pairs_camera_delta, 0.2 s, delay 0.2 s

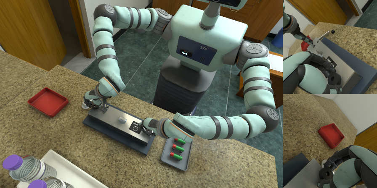R -207 53 658, -7 61 79, -93 -32 16, 25, tips 12 20 104, 20 58 105, 6 57 105. L 31 152 602, -8 61 79, 85 46 -27, 25, tips 13 -21 104, 20 -58 105, 5 -58 105. Base. Camera 646, 8 -61 -79

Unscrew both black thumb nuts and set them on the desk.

R: position x=+1 y=-2 z=-1 rotation rx=+3.8 ry=-26.4 rz=-33.7 grip=-18 thumb thumb_x=+2 thumb_y=+14 thumb_z=-3 index index_x=-1 index_y=-5 index_z=-1 middle middle_x=+0 middle_y=-6 middle_z=-2 | L: position x=+1 y=-1 z=+1 rotation rx=+3.1 ry=-26.5 rz=-34.8 grip=-18 thumb thumb_x=+1 thumb_y=-15 thumb_z=-4 index index_x=-2 index_y=+6 index_z=-2 middle middle_x=+0 middle_y=+6 middle_z=-3 | base forward=+0 left=+0 turn_left=+0.0
